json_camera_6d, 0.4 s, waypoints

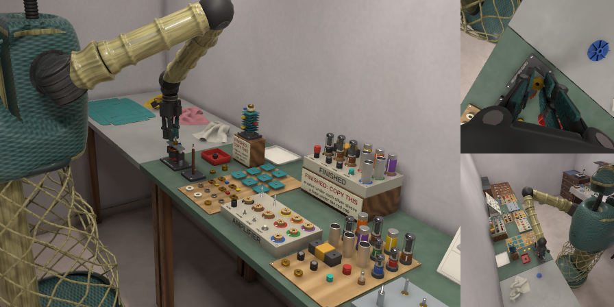R -248 -79 2019, -3 93 38, 55 -30 78, 20. Base. Camera 819, 2 -92 -38
{"arm": {"position": [-0.248, -0.079, 2.019], "rotation": [-0.834, -0.233, 0.501, 0.551, -0.299, 0.779], "gripper": 0.020}, "base": [0.000, 0.000, 0.000]}

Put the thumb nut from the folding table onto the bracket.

{"arm": {"position": [-0.248, -0.072, 2.021], "rotation": [-0.834, -0.233, 0.501, 0.552, -0.299, 0.779], "gripper": 0.012}, "base": [0.000, 0.000, 0.000]}
